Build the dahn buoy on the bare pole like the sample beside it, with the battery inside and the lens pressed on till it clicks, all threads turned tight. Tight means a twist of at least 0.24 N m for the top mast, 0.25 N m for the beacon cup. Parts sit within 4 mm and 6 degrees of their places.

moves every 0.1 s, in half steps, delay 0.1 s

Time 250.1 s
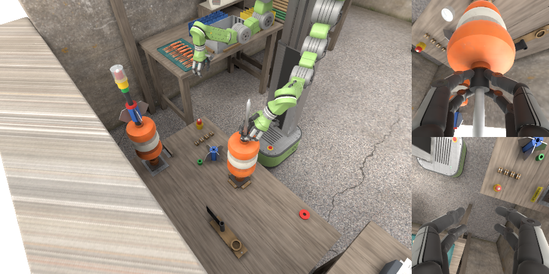C550 R480712555500600500446500416054t518465646i518535647m482534647r482465646e541676595 L532709423443582498505501400016t521513644i518481647m482484646r482514645e605681490

L503502497499548503500i501552457m501549461r501453462
L501502497500544504500i501552457m501549461r501453463
L502502499500534504500i501553457m501549462r501453463
L504500500500524504500i501553456m501549461r501453462
L505502502500516504500t497468480i501552457m502548462r502453463
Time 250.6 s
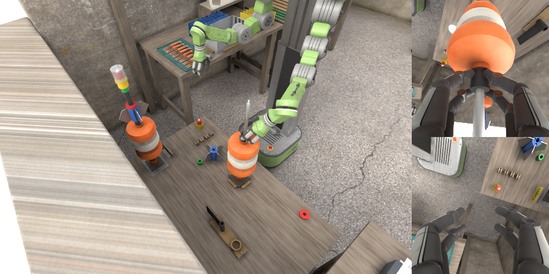C550 R480712555500600500446500416054t518465646i518535647m482534647r482465646e541676595 L532709423446582518468500405016t521513644i518481647m482484646r482514645e601670479

L505502502501510504500i502552457m502548462r502453463
L505502502501506504500t496468480i502552457m502548462r502453463
Li502553455m502548462r502453463
Li502553455m502548462r502453463
L503502501i502552456m502548462r502453463
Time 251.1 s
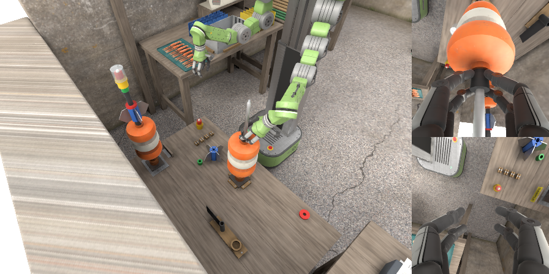C550 R480712555500600500446500416054t518465646i518535647m482534647r482465646e541676595 L532709422447582520464500407016t520513644i518481647m482484646r482514646e601669478

Lt498474486i502544471m502540474r502461475
Lt499491496i501517493m501516494r501485494
Lt500501500i500499500m500500501r500500501
Lt500502500m500499500r500501500
Lt500502500i500497500m500499499r500501499
Lt500502500i500497500m500499499r500501499
Lt499506500i500494500m500495499r500505499
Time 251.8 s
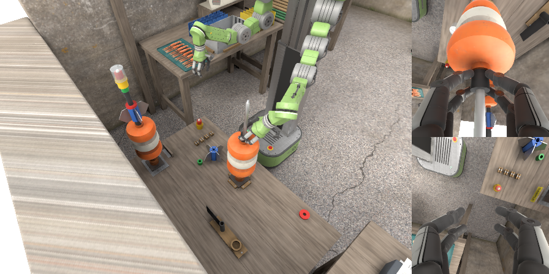C550 R480712555500600500446500416054t518465646i518535647m482534647r482465646e541676595 L532710423446581521463500407020t520516644i518480647m482481647r482519647e601669478

Lt499508501i500496500m500494499r500506499
Lt499506502m500494500r500506500
Lm500497501
Lt499501501m500499501r500501501
Lt499501500m500501500
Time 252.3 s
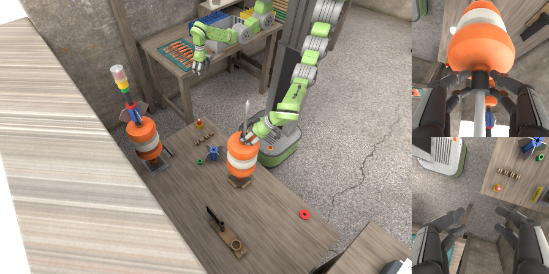C550 R480712554499600500446500416054t518465646i518535647m482534647r482465646e541676595 L532710422446581521464500407033t519524646i518475647m482474647r482526647e601669478

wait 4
L500496504
hold
hold
hold
L502498506500478500500
